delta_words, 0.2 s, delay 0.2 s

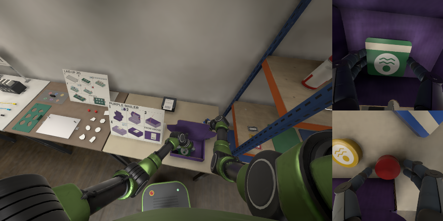R 282 970 404, -7 99 -8, 99 5 -15, 69, tips 0 -44 145, 12 42 146, -12 43 147. L 140 967 300, 1 100 5, 98 0 -19, 85, tips 0 51 146, 12 -51 147, -12 -51 147. Base. Head -6 56. Camera 991, 0 83 56, 100 0 0

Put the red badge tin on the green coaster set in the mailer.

R left 1 down 1 close 21t500512500i500488500m500488500 L right 0 close 13t500501500i500500501m500500501 B500500500
